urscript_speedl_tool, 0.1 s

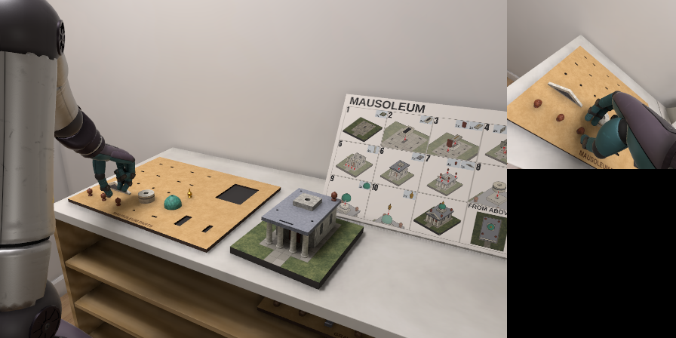R -335 429 872, 0 100 -1, 51 0 86, 24, tips 15 27 124, 23 66 125, 6 66 125, -10 40 66, -21 39 60. Base. Camera 486, 0 40 92, 100 0 0

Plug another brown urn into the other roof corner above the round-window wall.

speedl(in_tool([0.000, 0.000, 0.000, 0.00, 0.00, 0.00]), a=5)
rq_move(191)
set_thumb([0.000, 0.000, 0.000])
set_index([0.000, 0.000, 0.000])
set_middle([0.000, 0.000, 0.000])
set_ring([0.000, 0.000, 0.000])
set_little([0.000, 0.000, 0.000])
set_base([0.000, 0.000, 0.00])
